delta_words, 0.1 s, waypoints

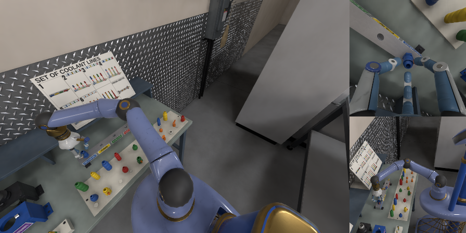R -509 645 333, 1 100 -1, -52 0 -86, 34, tips 0 -25 147, 21 12 147, -22 13 146. Base. Camera 730, 0 74 67, 100 0 0

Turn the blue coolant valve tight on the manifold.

R down 7 near 1 ccw 17 close 7t500505500i496498500m502499501 B500501500
